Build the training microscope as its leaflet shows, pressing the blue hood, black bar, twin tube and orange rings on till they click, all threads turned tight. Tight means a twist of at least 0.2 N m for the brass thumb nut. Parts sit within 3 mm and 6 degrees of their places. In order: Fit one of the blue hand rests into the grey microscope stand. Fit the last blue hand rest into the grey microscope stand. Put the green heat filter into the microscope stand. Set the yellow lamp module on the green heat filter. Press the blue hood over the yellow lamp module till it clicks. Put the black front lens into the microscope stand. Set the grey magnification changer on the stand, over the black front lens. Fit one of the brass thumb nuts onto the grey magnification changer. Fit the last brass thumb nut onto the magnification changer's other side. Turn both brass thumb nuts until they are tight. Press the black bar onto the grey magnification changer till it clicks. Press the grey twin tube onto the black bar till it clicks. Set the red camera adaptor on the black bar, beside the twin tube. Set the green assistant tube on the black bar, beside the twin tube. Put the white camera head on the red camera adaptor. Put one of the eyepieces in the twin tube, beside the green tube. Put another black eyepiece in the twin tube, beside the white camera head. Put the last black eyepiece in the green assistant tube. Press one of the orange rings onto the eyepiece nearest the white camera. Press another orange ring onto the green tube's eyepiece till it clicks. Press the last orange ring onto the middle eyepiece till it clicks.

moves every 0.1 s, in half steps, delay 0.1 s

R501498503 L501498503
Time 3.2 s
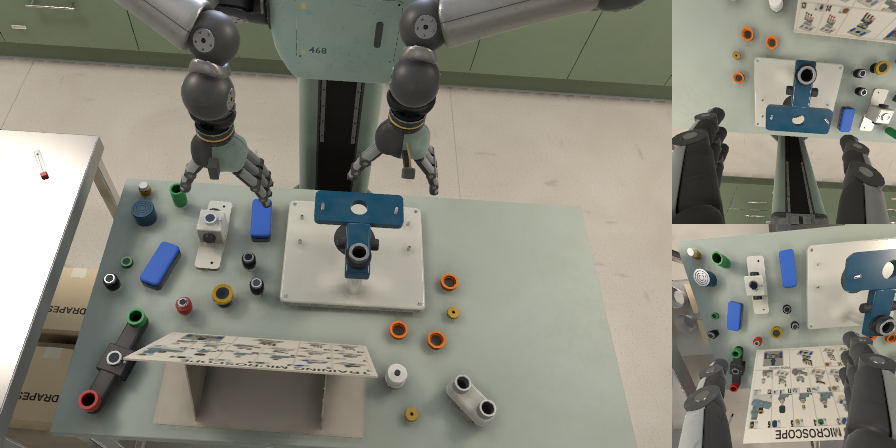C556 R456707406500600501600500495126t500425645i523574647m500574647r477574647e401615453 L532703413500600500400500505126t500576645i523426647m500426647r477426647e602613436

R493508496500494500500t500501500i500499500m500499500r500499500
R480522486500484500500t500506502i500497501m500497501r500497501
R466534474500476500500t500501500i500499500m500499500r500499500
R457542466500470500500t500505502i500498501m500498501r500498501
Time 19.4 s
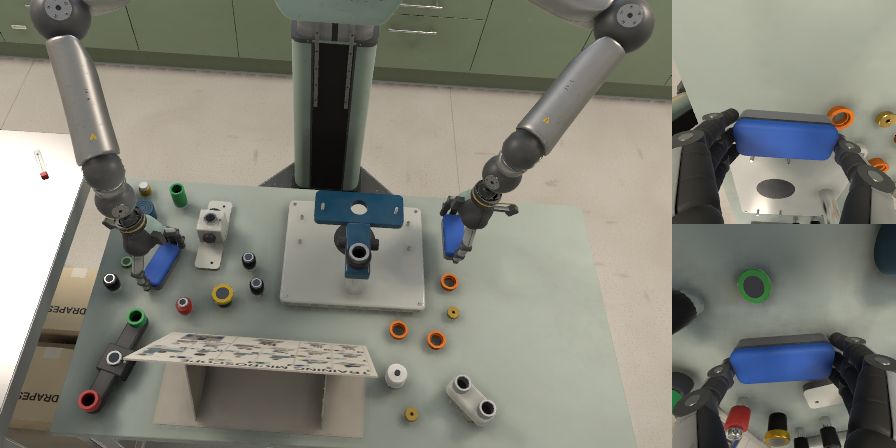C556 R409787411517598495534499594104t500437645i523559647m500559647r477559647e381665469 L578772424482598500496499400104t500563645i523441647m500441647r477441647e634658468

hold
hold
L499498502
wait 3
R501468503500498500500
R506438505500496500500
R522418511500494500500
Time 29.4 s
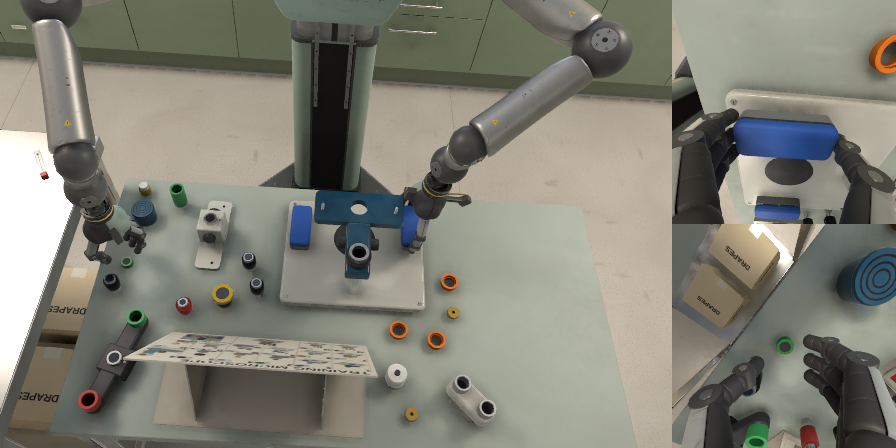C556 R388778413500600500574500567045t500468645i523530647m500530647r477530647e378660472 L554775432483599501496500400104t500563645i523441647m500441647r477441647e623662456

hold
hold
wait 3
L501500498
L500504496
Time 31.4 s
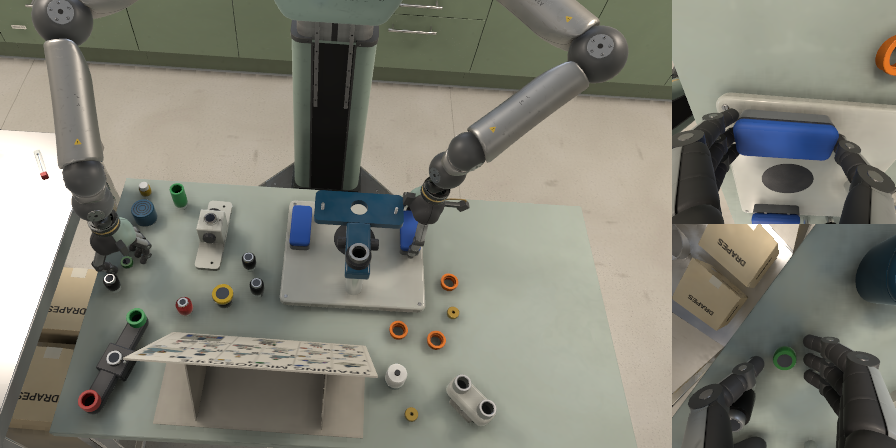C556 R389789412501600500574499567044t500468645i523530647m500530647r477530647e382666469 L554779431483599500496499400104t500563645i523441647m500441647r477441647e622664455

Rt500508500i500492500m500492500r500492500
Rt500511500i500490500m500490500r500490500
Rt500502500i500499500m500499500r500499500
Rt500504499i500498499m500498499r500498499
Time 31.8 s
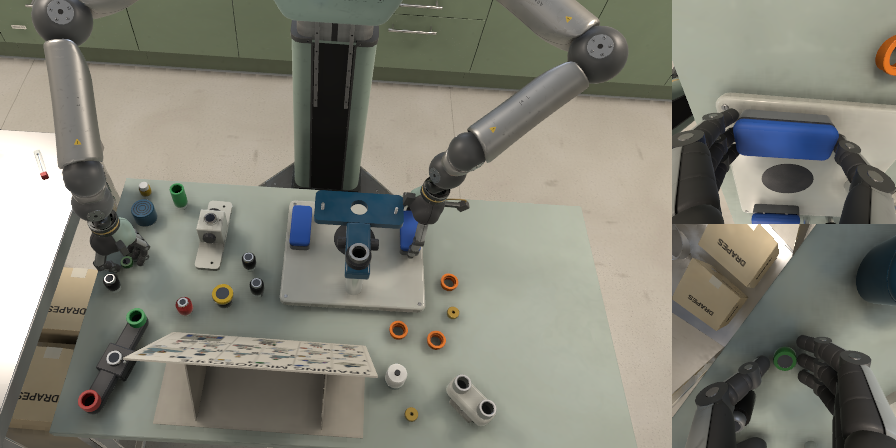C556 R389789412501600500574499567029t500476645i523522647m500522647r477522647e382666469 L554779431483599500496499400104t500563645i523441647m500441647r477441647e622664455

Rt500502500i500498500m500498500r500498500
Rt500501500i500499500m500499500r500499500
Rt500503499i500499500m500499500r500499500
Rt500504499i500498500m500498500r500498500
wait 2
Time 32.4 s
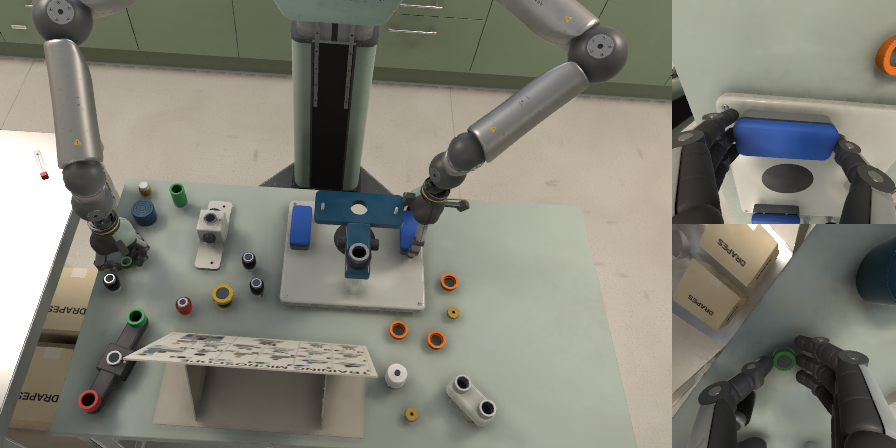C556 R389789412501600500574499567024t500479644i523520646m500521647r477520646e382666469 L554779431483599500496499400104t500563645i523441647m500441647r477441647e622664455

Rm500497499
Ri500499500m500496499r500499500
hold
R502494501t500503500
R506480501 L501504503
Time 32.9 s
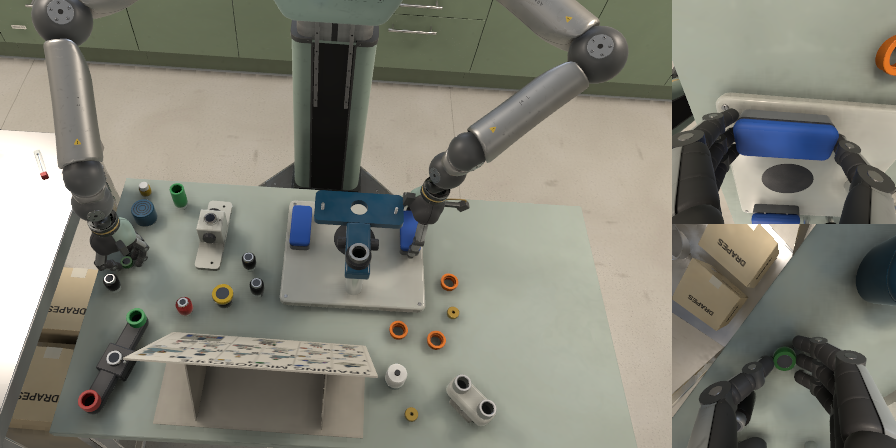C556 R389788412501600500574499567024t500479644i523518646m500521647r477518646e382666469 L554779431483599500496499400104t500563645i523441647m500441647r477441647e622664455

R515464501500496500500 L501510503t500474502i500514501m500514501r500514501
R541456498500492500500i500499500m500496499r500499500 L501508503t500491502i500505501m500505501r500505501
R570454494500488500500t500503499m500495499 Lt500501500i500499500m500499500r500499500
R588452492501484503500e522474473
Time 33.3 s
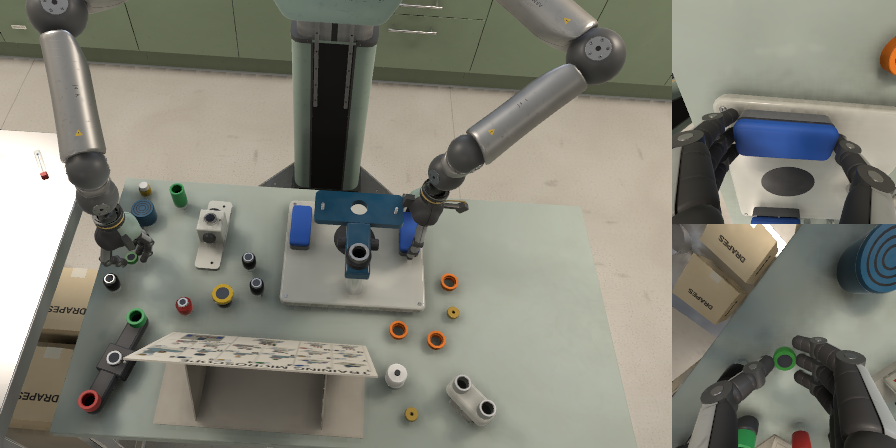C556 R398780411501600500570499572024t500480645i523518646m500521647r477518646e381662468 L554780431483599500496499400107t500565645i523440647m500440647r477440647e622665455

R595452493501484503500t500504499e527476467 L502500501500500500500i500499500m500499500r500499500
R599454493500482500500e530480466 Lt500500501i500499500m500499500r500499500
R602454492501482498500e536482462 Lt500502500i500497500m500497500r500497500
R600456491502484501500e547480458 Lt500505500i500494500m500494500r500494500
